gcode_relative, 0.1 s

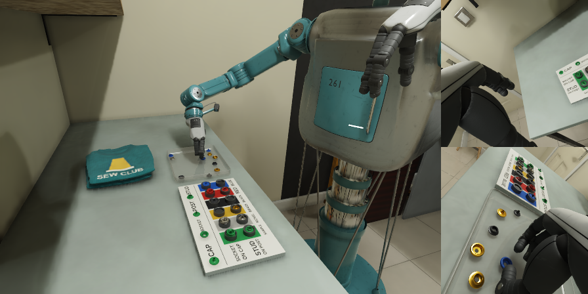R 446 -306 15, -7 9 -99, 53 85 4, 12, tips 17 27 107, 17 66 108, 7 44 74. L 398 222 350, 0 0 -100, -100 0 0, 96, tips 15 12 123, 21 -106 124, 4 -106 125. Base. Camera 866 431 429, -51 -76 -41, -83 56 0

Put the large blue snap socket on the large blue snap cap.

T1 G91 G1 X0.2 Y-0.1 Z-3.1 A0.0 B0.0 C0.0 S12.7
